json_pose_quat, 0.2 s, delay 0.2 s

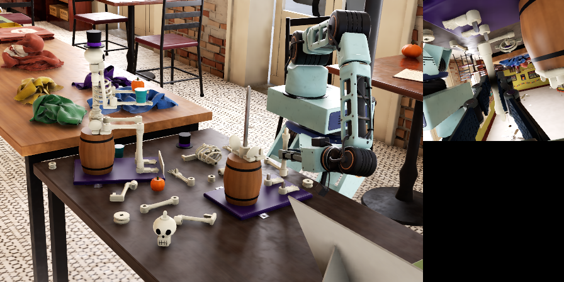R 296 217 137, -13 -95 -29, 99 -14 2, 15. Base. Camera 1371 1295 741, -56 -75 -36, -81 59 4
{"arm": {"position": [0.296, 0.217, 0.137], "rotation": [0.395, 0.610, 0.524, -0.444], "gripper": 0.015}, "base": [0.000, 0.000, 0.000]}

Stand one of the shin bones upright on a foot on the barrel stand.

{"arm": {"position": [0.282, 0.204, 0.126], "rotation": [0.419, 0.583, 0.528, -0.453], "gripper": 0.014}}
